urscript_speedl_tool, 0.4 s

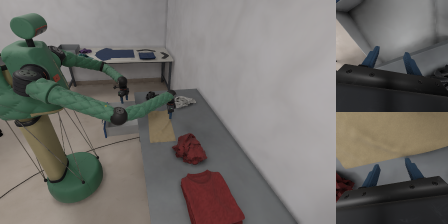R 64 908 1216, 0 100 0, -15 0 99, 65. L -376 902 1413, 0 100 0, 41 0 91, 63. Base. Camera 1814, 3 58 81, 100 -5 0

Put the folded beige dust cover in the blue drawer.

speedl(in_tool([-0.001, 0.000, 0.039, 0.00, 0.00, 0.00]), a=5) # right
rq_move(104) # right
speedl(in_tool([-0.204, -0.027, 0.011, -0.01, 0.00, -0.39]), a=5) # left
rq_move(109) # left
set_base([0.000, 0.000, 0.000])
